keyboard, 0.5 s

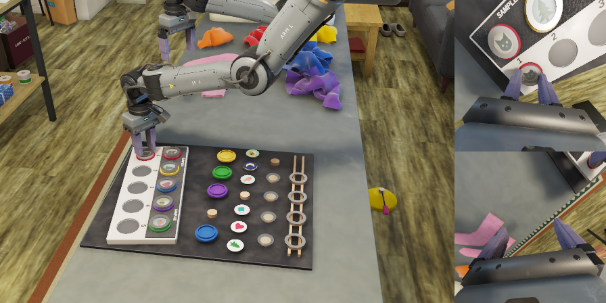R -157 622 1484, 0 100 0, -69 0 -73, 94. L -243 809 1229, 0 100 0, -71 0 -70, 35. Base. Camera 859, 0 56 83, 100 1 0

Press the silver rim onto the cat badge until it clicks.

L> d4 f11 s2
